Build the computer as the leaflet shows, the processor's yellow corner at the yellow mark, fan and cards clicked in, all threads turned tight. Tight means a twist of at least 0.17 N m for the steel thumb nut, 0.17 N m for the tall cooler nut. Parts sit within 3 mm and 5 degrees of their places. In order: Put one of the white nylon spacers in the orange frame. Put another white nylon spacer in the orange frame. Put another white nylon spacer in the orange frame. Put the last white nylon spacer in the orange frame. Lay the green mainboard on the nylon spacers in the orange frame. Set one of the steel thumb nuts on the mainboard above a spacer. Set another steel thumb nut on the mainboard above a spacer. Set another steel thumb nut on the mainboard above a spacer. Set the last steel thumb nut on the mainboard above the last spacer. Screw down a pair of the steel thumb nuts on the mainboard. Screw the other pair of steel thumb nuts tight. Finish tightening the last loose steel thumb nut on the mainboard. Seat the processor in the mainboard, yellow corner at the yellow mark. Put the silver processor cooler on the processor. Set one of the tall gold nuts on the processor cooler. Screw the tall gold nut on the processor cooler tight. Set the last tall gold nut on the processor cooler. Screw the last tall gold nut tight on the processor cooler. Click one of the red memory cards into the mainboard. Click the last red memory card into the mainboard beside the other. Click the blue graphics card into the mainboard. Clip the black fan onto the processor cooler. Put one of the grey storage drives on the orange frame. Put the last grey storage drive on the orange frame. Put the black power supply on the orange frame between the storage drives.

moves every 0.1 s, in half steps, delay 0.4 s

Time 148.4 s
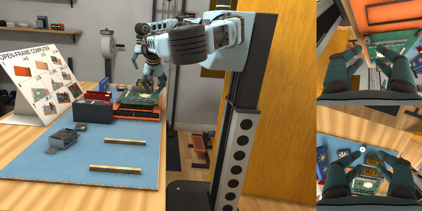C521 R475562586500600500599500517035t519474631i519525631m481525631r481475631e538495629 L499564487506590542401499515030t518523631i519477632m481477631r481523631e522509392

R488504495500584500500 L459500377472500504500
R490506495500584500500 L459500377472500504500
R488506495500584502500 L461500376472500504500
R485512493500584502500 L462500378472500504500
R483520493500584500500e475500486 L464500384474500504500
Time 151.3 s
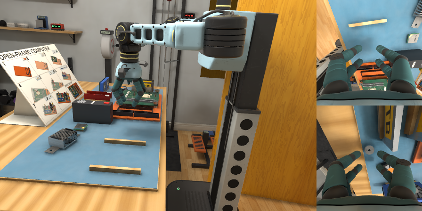C521 R464585582500600500485500401035t519474631i519525631m481525631r481475631e523500621 L479562429501600500401501516030t518523631i519477632m481477631r481523631e540503383

R502516502t500505498i500492498m500492498r500508498
R502508500500500500500t500506500i500495500m500495500r500505500
R502502500t500505500
Ri500500501m500497501r500503501 L502500500
Rt500498500i500502500m500496500r500504500
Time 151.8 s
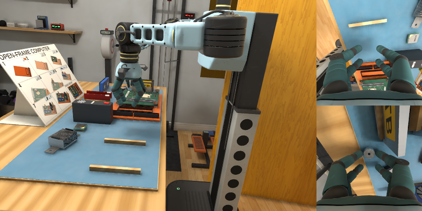C521 R464591582500600500475500403028t519478631i519522631m481522631r481478631e522502620 L479562429501600500401501516030t518523631i519477632m481477631r481523631e540503383

Rt500503499i500495499m500497499r500503499
Rt500507498i500490497m500493497r500507497
R502486498t500511496i500485495m500489495r500511495
R499464492500498500500
R495436482500496500500t500509497i500486495e498472498 Le496500500
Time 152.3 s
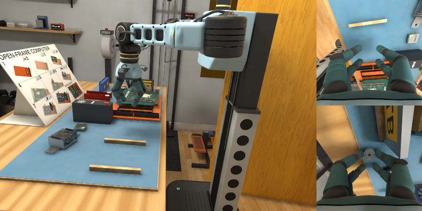C521 R464592582500600500475500403022t519481631i519520631m481517631r481483631e522502620 L479562429501600500401501515030t518523631i519477632m481477631r481523631e540503383

R490414467500492500500i500485495m500497500
R482414445500486500500m500498500r500502500
R475432422500478500500
R469456402500472498500
R464478392500470500500
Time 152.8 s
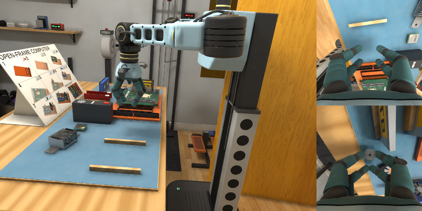C521 R464585581500600500476500403018t519484630i519518631m481507627r481493627e522500620 L479562429501600500401501516030t518523631i519477632m481477631r481523631e540503383

R462492386500470500500
R464502388500470500500
R469508400500472500500
R474516418498478502500
R484516445498484502500
